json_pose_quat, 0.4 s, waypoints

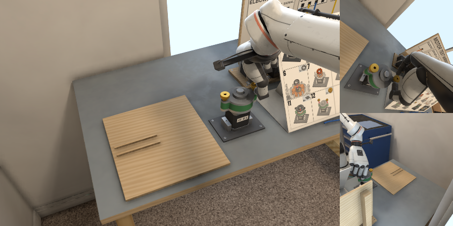R 546 -205 124, -12 -24 -96, 90 -44 0, 15, tips 24 40 155, 25 91 156, 9 63 93, -14 59 83, -31 58 75. Camera 107 315 635, 65 -35 -67, -53 -85 -7
{"arm": {"position": [0.546, -0.205, 0.124], "rotation": [0.071, 0.842, 0.523, -0.116], "gripper": 0.015, "thumb": [0.024, 0.040, 0.155], "index": [0.025, 0.091, 0.156], "middle": [0.009, 0.063, 0.093], "ring": [-0.014, 0.059, 0.083], "little": [-0.031, 0.058, 0.075]}}

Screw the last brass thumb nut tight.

{"arm": {"position": [0.549, -0.207, 0.125], "rotation": [0.099, 0.694, 0.707, -0.093], "gripper": 0.014, "thumb": [0.024, 0.041, 0.155], "index": [0.024, 0.092, 0.156], "middle": [0.009, 0.062, 0.105], "ring": [-0.015, 0.059, 0.091], "little": [-0.030, 0.057, 0.081]}}
